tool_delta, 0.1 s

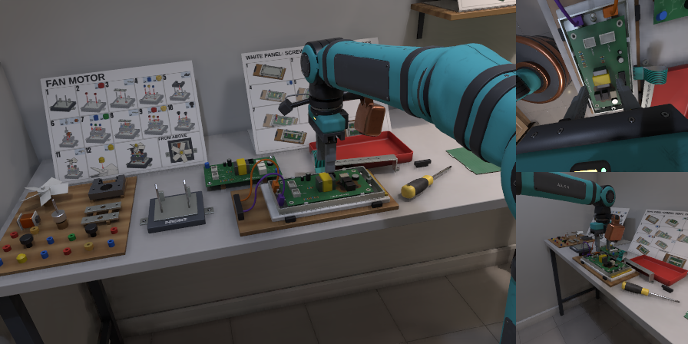R 116 452 820, 0 100 0, -17 0 99, 50. Camera 566, -4 50 87, 100 8 0

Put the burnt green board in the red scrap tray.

R500500503500500500500
